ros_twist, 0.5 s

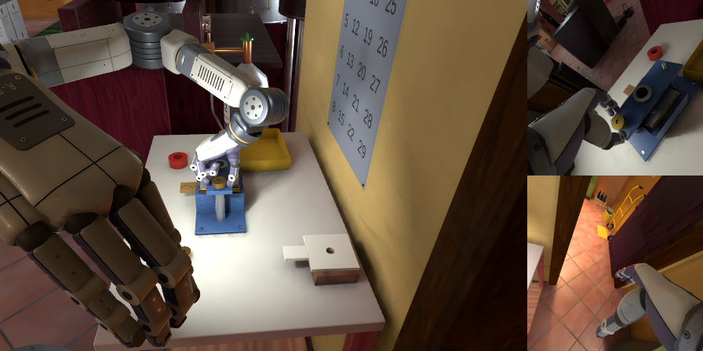R 624 -35 399, 0 0 -100, 100 0 0, 96, tips 15 -12 123, 21 106 124, 4 106 125, -13 107 122, -28 104 102. L 446 436 127, 0 0 -100, 99 12 0, 37, tips 15 -21 125, 23 -73 126, 6 -74 125, -10 -41 66, -21 -39 60. Base. Camera 785 -161 598, -30 77 -56, 92 38 3

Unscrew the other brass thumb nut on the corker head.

right_twist: {linear: {x: 0.000, y: 0.000, z: 0.000}, angular: {x: 0.00, y: 0.00, z: 0.00}}
right_gripper: {position: 0.096}
right_thumb: {thumb_x: 0.000, thumb_y: 0.000, thumb_z: 0.000}
right_index: {index_x: 0.000, index_y: 0.000, index_z: 0.000}
right_middle: {middle_x: 0.000, middle_y: 0.000, middle_z: 0.000}
right_ring: {ring_x: 0.000, ring_y: 0.000, ring_z: 0.000}
right_little: {little_x: 0.000, little_y: 0.000, little_z: 0.000}
left_twist: {linear: {x: 0.001, y: 0.000, z: -0.003}, angular: {x: 0.00, y: 0.00, z: 0.00}}
left_gripper: {position: 0.009}
left_thumb: {thumb_x: 0.004, thumb_y: -0.045, thumb_z: -0.015}
left_index: {index_x: -0.003, index_y: 0.029, index_z: -0.009}
left_middle: {middle_x: 0.000, middle_y: 0.023, middle_z: -0.008}
left_ring: {ring_x: 0.000, ring_y: 0.000, ring_z: -0.004}
left_little: {little_x: 0.000, little_y: 0.000, little_z: -0.004}
cmd_vel: {linear: {x: 0.000, y: 0.000}, angular: {z: 0.000}}
